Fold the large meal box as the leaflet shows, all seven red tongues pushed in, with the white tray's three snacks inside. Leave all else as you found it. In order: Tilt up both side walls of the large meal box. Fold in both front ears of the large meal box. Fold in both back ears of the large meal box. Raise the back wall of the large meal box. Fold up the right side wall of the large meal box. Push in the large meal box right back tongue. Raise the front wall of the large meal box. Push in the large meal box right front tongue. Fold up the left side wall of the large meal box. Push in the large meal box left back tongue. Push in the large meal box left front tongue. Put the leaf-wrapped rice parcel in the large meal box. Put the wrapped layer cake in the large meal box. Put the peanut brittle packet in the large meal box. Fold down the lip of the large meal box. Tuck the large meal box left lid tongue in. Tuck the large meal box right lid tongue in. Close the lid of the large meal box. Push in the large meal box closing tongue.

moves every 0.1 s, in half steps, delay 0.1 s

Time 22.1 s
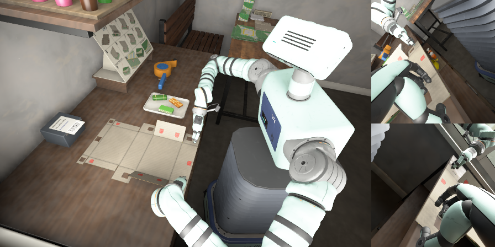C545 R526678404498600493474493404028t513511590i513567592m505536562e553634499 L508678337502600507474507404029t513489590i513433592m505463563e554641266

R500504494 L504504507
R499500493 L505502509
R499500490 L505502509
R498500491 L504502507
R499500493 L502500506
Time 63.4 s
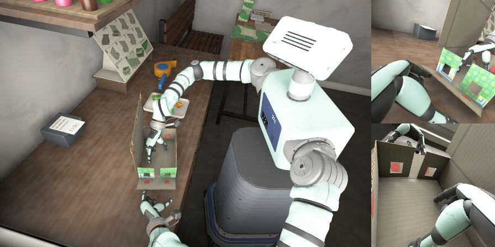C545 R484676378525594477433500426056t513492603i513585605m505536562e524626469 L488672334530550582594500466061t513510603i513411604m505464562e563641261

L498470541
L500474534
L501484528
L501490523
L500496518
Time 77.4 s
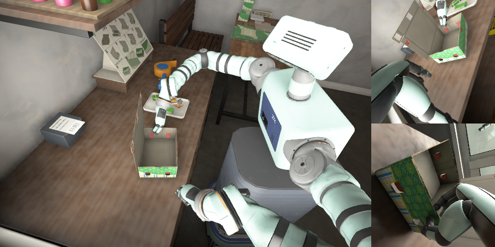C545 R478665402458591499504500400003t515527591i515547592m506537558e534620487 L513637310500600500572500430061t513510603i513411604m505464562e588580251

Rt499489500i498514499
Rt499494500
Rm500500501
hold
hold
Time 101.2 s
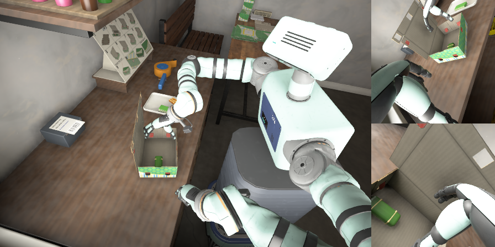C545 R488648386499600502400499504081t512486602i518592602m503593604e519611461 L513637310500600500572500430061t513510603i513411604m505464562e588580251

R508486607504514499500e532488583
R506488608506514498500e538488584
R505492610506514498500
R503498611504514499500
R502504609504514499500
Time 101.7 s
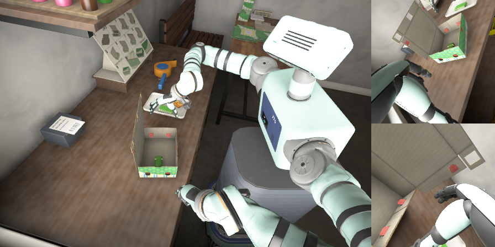C545 R489645415500600505401499516081t512486602i518592602m503593604e530607485 L513637309500600500572500430061t513510603i513411604m505464562e588580251

R501508608506514500500
R501522602506514500500
R500540595504514499500
R500558579504514499500
R501576565506512500500
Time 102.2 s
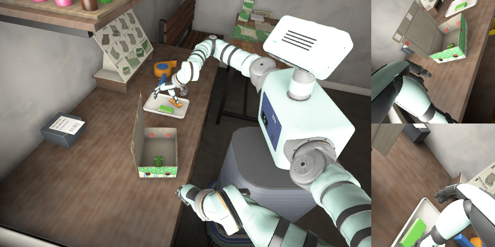C545 R489653443501600508404499529081t512486602i518592602m503593604e546609500 L513637310500600500572500430061t513510603i513411604m505464562e588580251

R501560541503508500500
hold
R503500500501502502500
hold
hold
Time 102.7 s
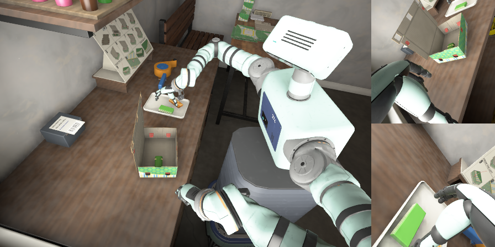C545 R489663450502599510406498534081t512486602i518592602m503593604e549612502 L513637310500600500572500430061t513510603i513411604m505464562e588580251

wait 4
R502498499
hold
R501498502
hold
R501502502
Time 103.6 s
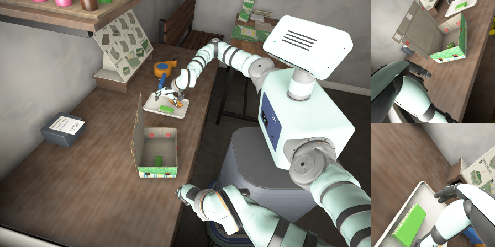C545 R489663449502599510406498534081t512486602i518592602m503593604e549612502 L513637310500600500572500430061t513510603i513411604m505464562e588580251

R503522500
R504540502
R503538503
R501530502
R503524500
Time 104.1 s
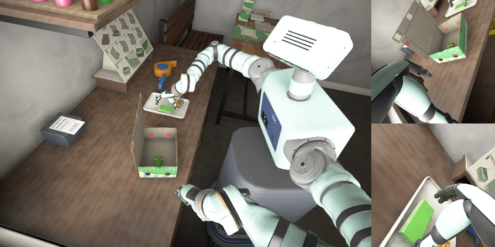C545 R489671450502599510406498534081t512486602i518592602m503593604e549617501 L513637310500600500572500430061t513510603i513411604m505464562e588580251

R503520500500498500500
R503510500
hold
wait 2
Rt500504502i500498502m500496502
Rt500510502i500493503m500491501
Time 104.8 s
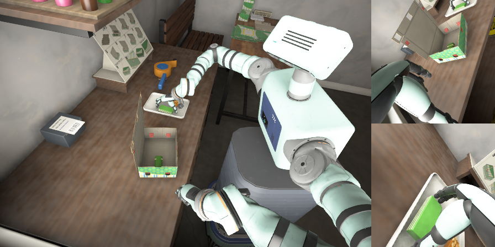C545 R489675450502599510406498533081t512486602i518592602m503593604e549619501 L513637310500600500572500430061t513510603i513411604m505464562e588580251

Rt500512502i500488503m500488501
Rt500510501i500489501m500488500
Rt500507500i500493500m500494500
Rt500504501i499500500m501500500
Rt500511502i499497502m500499501
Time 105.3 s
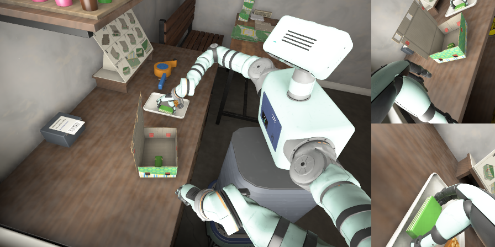C545 R489675450502599510406498534072t513496604i518581605m503581605e549619501 L513637310500600500572500430061t513510603i513411604m505464562e588580251

Rt500518502i500492502m500496501
Rt501519501i500488502m500493500
hold
R500498500
Rm500493500
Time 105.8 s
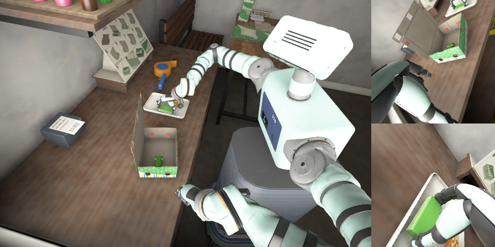C545 R489675450502599510406498534070t513499605i518582606m503582605e549619501 L513637310500600500572500430061t513510603i513411604m505464562e588580251

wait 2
R503496500
R503488500
R500474500
R500456497
R502446496500494500500
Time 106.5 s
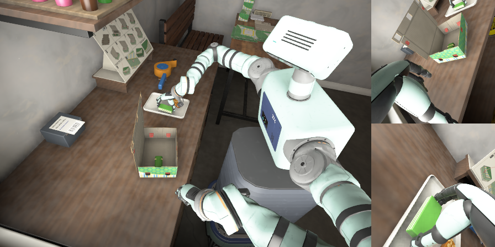C545 R489670449502599510406498533070t513499605i518582606m503582605e549616501 L513637310500600500572500430061t513510603i513411604m505464562e588580251

R502456496501480502500
R502468493503468503500
R503474492503464500500
R502476493503464500500
R501474492503464503500
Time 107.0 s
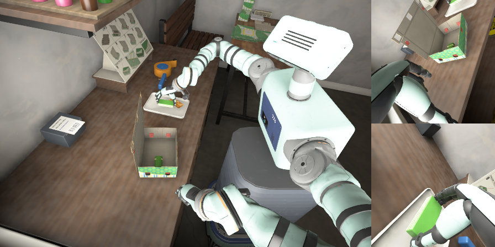C545 R489661448498599513400497506070t513499605i518582606m503582605e553611505 L513637310500600500572500430061t513510603i513411604m505464562e588580251

R502474490501464502500
R503476492501464502500
R503476492501464502500
R502474490501464502500
R501474492501464502500
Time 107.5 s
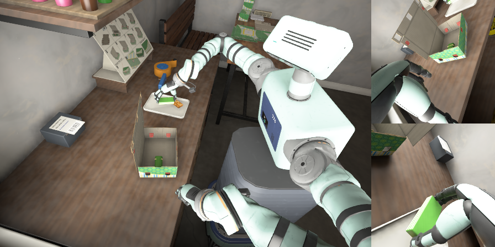C545 R489655445491599513404495472070t513499605i518582606m503582605e558606507 L513637310500600500572500430061t513510603i513411604m505464562e588580251

R502476493503464503500
R503476492503464503500
R502476490503466500500
R499476490503464500500
R499480490501464502500
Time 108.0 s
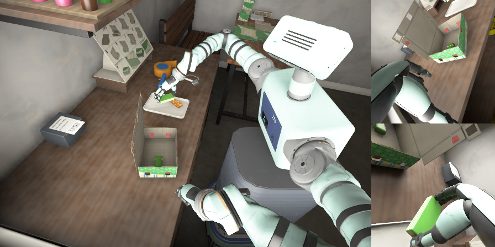C545 R488649442486598512420495441070t513499605i518582606m503582605e560602508 L513637310500600500572500430061t513510603i513411604m505464562e588580251

R500484487501464502500
R500484487504464502500
R498486486504464502500
R498488483501464502500
R496488483501464502500
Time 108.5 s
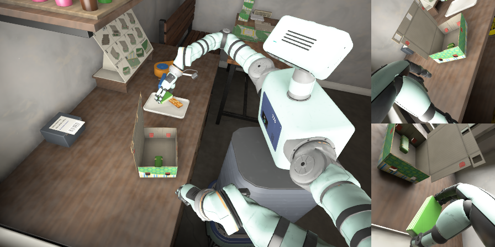C545 R487646438481598508445496417070t513499605i518582606m503582605e558603507 L513637310500600500572500430061t513510603i513411604m505464562e588580251

R496492483503464503500
R494494481503464503500
R495494478503464500500
R495496478503464500500
R495498478503464503500
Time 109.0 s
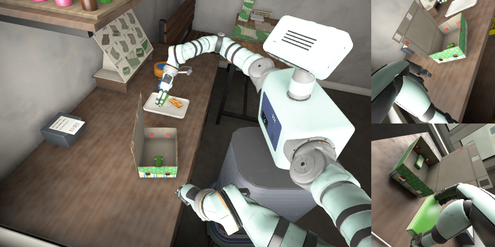C545 R485645432478597503477498403070t513499605i518582606m503582605e551607504 L513637310500600500572500430061t513510603i513411604m505464562e588580251

R495498478503466503500t500518500i500488501
R495498476501468502500
R496498464503470500500
R495504436
R493508409501496502500
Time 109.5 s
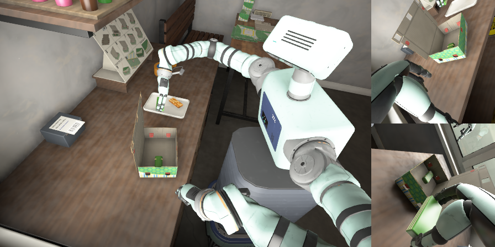C545 R483646422476597499504500400070t512499604i518581606m503581605e541612496 L513637310500600500572500430061t513510603i513411604m505464562e588580251

R495510399
R498510396
R498510396
R498510396
R496510398
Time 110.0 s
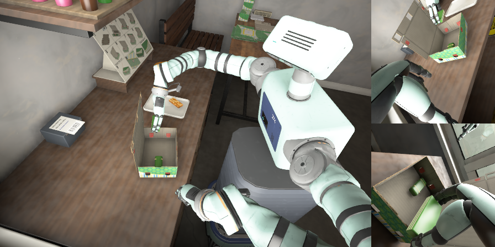C545 R481650393476597500504501400070t512499604i518581606m503581605e526616477 L513637310500600500572500430061t513510603i513411604m505464562e588580251

R497510408
R501504446
R503498485
hold
hold
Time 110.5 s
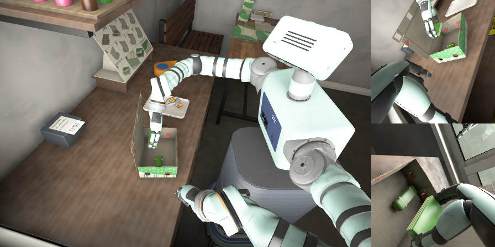C545 R480651380476597499504500400070t512499604i518581606m503581605e522617467 L513637309500600500572500430061t513510603i513411604m505464562e588580251

hold
hold
R493536501
R484574500
R483582502
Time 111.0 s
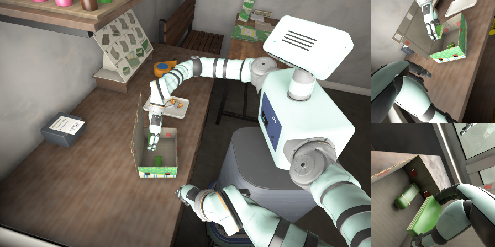C545 R478660380476597499504500400070t512499604i518581606m503581605e522623466 L513637309500600500572500430061t513510603i513411604m505464562e588580251

R484574503
R491550502
R501528502
R504518502
R503516500
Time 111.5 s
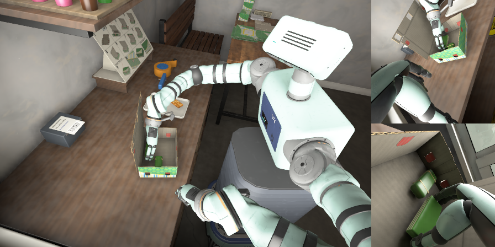C545 R476673380476597499504500400070t512499604i518581606m503581605e524631464 L513637309500600500572500430061t513510603i513411604m505464562e588580251

R501508502
hold
hold
hold
hold
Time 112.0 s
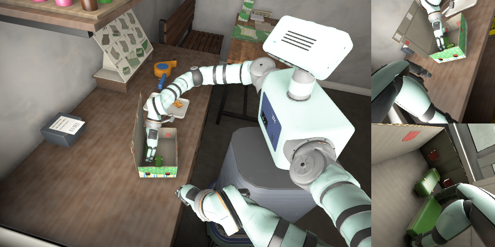C545 R476675380476597499504500400070t512499604i518581606m503581605e524631464 L513637309500600500572500430061t513510603i513411604m505464562e588580251

Rt502517501i499490501
Rt501508501i500495501m500497500
Rt499500500i501500500m500501500
Rt499499500i500501500
Rt499499500i500502500m500502500
Rt500499500i500502500m500502500
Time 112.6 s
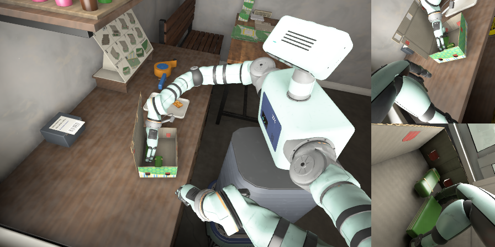C545 R476675380476597499504500400074t512496604i518583605m503583605e524631464 L513637309500600500572500430061t513510603i513411604m505464562e588580251

Rt500497500i500503500m500504500
Rt500491498i500508497m500509498
Ri500506498m500507499
hold
Rt501498499i499502499
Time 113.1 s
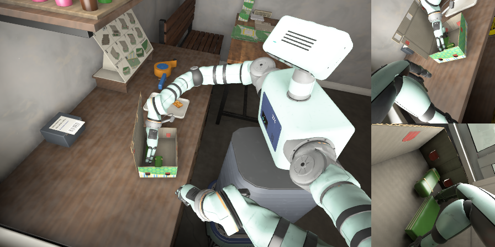C545 R476675380476597499504500400081t512488603i518589604m503591604e524631464 L513637309500600500572500430061t513510603i513411604m505464562e588580251

hold
hold
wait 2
R501480502
R501452502
R510424502
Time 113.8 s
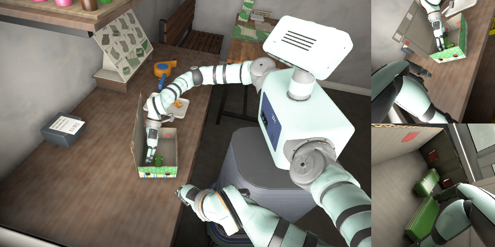C545 R476672380476597499504500400081t513487602i517588605m503592604e523629464 L513637309500600500572500430061t513510603i513411604m505464562e588580251

R522408504
R523414514499506498500
R519434528496516498500
R514456541496526498500
R508474549496534498500
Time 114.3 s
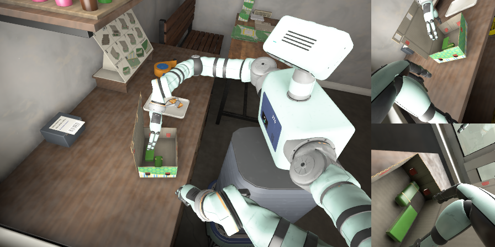C545 R480652384476597500495498400081t513487602i517588605m503592604e524618473 L513637309500600500572500430061t513510603i513411604m505464562e588580251

R503486550496536498500
R505490551495536497500
R505490551496538498500
R505490551496538498500
R506490553496536498500
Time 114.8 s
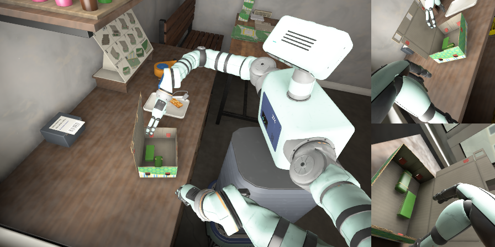C545 R481649398478597504461495408081t513487602i517588605m503592604e531614485 L513637310500600500572500430061t513510603i513411604m505464562e588580251

R504490554496536498500
R503490553496536498500
R505490551496536498500
R506490553496538498500
R506490553496538498500
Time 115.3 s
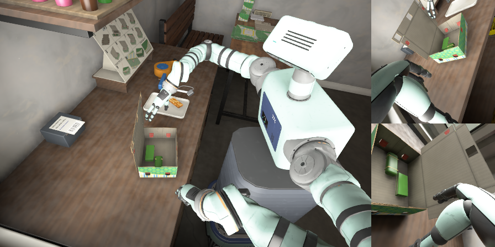C545 R482647413481598506431492428081t513487602i517588604m503592604e539610494 L513637310500600500572500430061t513510603i513411604m505464562e588580251

R509492550496536498500
R512494551496536498500
R515494551497538497500
R516496549497538497500
R518498548496536498500
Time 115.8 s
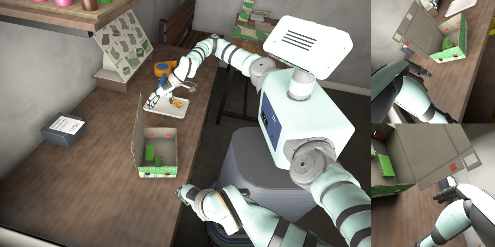C545 R485645427486599508410491457081t513487602i517589604m503592604e547605501 L513637310500600500572500430061t513510603i513411604m505464562e588580251

R519498547496536498500
R522500547496538498500
R525502547496538498500
R526502546496536498500
R528502547496536498500
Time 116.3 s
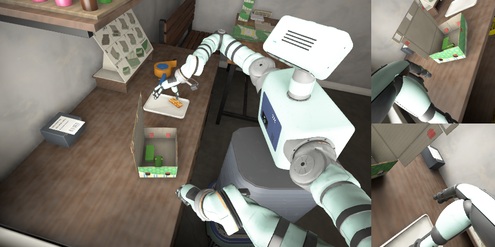C545 R491646440490599508401491492081t513487602i517589604m503592604e555601505 L513637310500600500572500430061t513510603i513411604m505464562e588580251

R528504547497538497500
R528504545496538495500
R525506542495536497500
R522512541496536498500
R518518540496538498500
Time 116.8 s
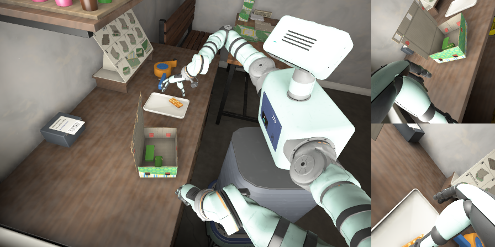C545 R498648452495600506404493527081t513487602i517589604m503592604e561597508 L513637310500600500572500430061t513510603i513411604m505464562e588580251

R516524537496538498500
R510532533497536497500
R508538530497536497500
R505540527496538498500
R505542527497536500500
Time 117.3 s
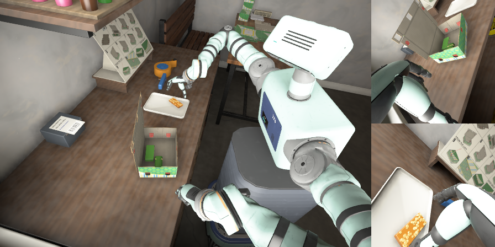C545 R501658461498600503420497560081t513487602i517589604m503592604e561600508 L513637310500600500572500430061t513510603i513411604m505464562e588580251

R504530520497526500500
R504512507500512500500
hold
hold
hold
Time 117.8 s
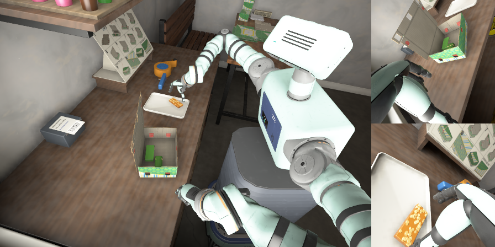C545 R502663465499600502430498572081t513487602i517589604m503592604e559602508 L513637310500600500572500430061t513510603i513411604m505464562e588580251

hold
R497522500t500499499i500503498m500501499
R496544498499502498500e485522495
R497540500t500499500
R500526500
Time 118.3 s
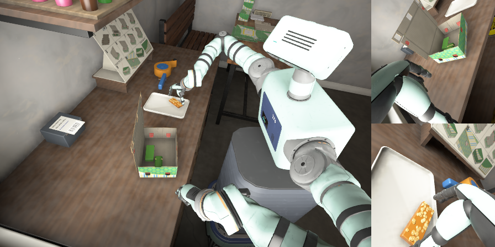C545 R501670464500600501431499572081t513486601i517589604m503593603e557606507 L513637310500600500572500430061t513510603i513411604m505464562e588580251

R503522500
R503520500
R503512500
hold
hold
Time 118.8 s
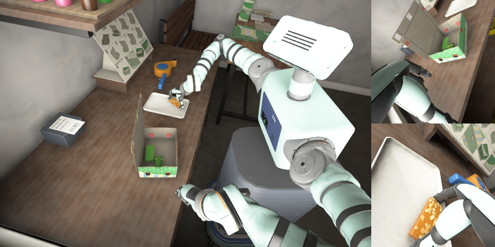C545 R501675464499600501431499572081t513486602i517589604m503593603e557609507 L513637310500600500572500430061t513510603i513411604m505464562e588580251

hold
Rt500504502i501496501m500497502
Rt500510503i501490501m500492502
Rt500512502i500490500m500488501
Rt500510501i500498499m500489500
Rt500506502i500500501m500501501
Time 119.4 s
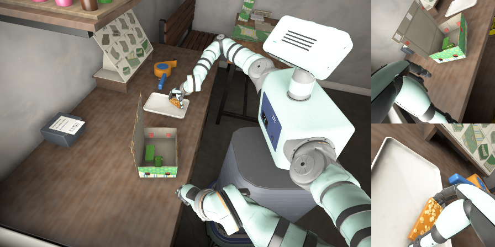C545 R501675464499600501431499572077t513493604i518582605m503583605e557608507 L513637310500600500572500430061t513510603i513411604m505464562e588580251

Rt500512503i500495503m500501501
Rt500518503i499488503m500497501
Ri499486502m500495500
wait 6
R501496502
R500486500
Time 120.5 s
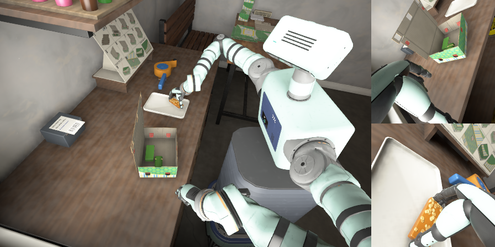C545 R501675464500600501431499572076t513495605i518583606m503584606e557608507 L513637310500600500572500430061t513510603i513411604m505464562e588580251

R502474499
R502458499500498500500
R502446499502492499500
R500454494500480494500
R501468492499468490500
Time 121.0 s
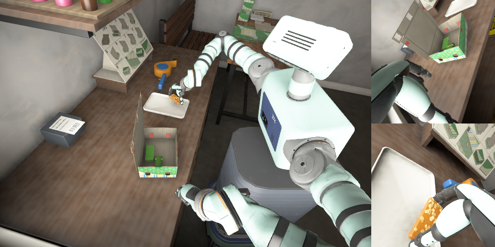C545 R501666464500600502427499569076t513495605i518583606m503584606e559602508 L513637310500600500572500430061t513510603i513411604m505464562e588580251

R501472492500464487500
R501472492500464487500
R499472490498464489500
R499474490496464490500
R499472490495464491500
